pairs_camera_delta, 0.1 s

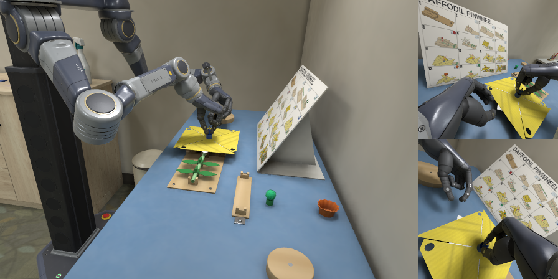R 3 -31 919, 0 91 41, 96 -11 26, 0, tips 15 35 124, 17 54 125, 6 44 67, -10 42 59, -21 40 54. L 28 -97 1053, -35 84 -42, -91 -19 38, 16, tips 15 -31 125, 24 -62 126, 6 -63 126, -10 -40 66, -21 -39 60. Base. Camera 1182, 3 -92 -39

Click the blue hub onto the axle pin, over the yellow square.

R: position x=+0 y=+2 z=+1 thumb thumb_x=+0 thumb_y=+2 thumb_z=+0 index index_x=+0 index_y=-3 index_z=-1 middle middle_x=+0 middle_y=+0 middle_z=+1 ring ring_x=+0 ring_y=+0 ring_z=+0 little little_x=+0 little_y=+0 little_z=+0 | L: position x=+0 y=+0 z=+0 grip=+1 thumb thumb_x=+0 thumb_y=+0 thumb_z=+0 index index_x=+0 index_y=+0 index_z=+0 middle middle_x=+0 middle_y=+0 middle_z=+0 little little_x=+0 little_y=+0 little_z=+0 | base forward=+0 left=+0 turn_left=+0.0
